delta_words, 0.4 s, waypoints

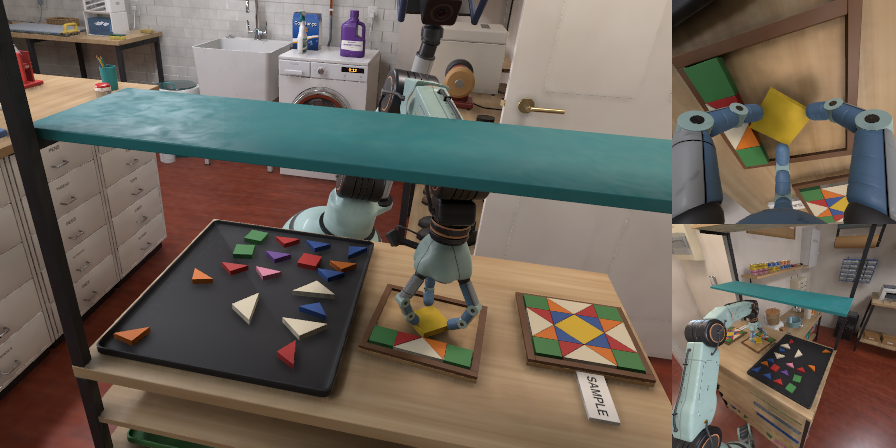R 180 514 663, -4 100 -2, 90 5 43, 55, tips 0 -34 140, 32 16 138, -32 17 138. Base. Camera 547, 2 47 88, 100 -4 0

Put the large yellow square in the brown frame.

R left 2 down 6 close 15t500504499i490497497m511497497 B500500500
